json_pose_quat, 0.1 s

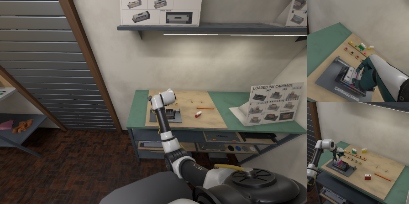R 549 -254 102, -2 1 -100, 94 -34 -2, 12, tips 15 28 125, 15 65 125, 7 44 74, -10 40 66, -21 39 59. Base. Camera 73 -27 666, 69 -22 -69, -31 -95 0
{"arm": {"position": [0.549, -0.254, 0.102], "rotation": [0.009, -0.820, -0.572, 0.004], "gripper": 0.012, "thumb": [0.015, 0.028, 0.125], "index": [0.015, 0.065, 0.125], "middle": [0.007, 0.044, 0.074], "ring": [-0.010, 0.040, 0.066], "little": [-0.021, 0.039, 0.059]}, "base": [0.000, 0.000, 0.000]}

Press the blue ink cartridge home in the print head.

{"arm": {"position": [0.547, -0.254, 0.087], "rotation": [0.014, -0.820, -0.572, 0.010], "gripper": 0.011, "index": [0.015, 0.066, 0.126], "middle": [0.006, 0.043, 0.074], "ring": [-0.010, 0.040, 0.065]}}
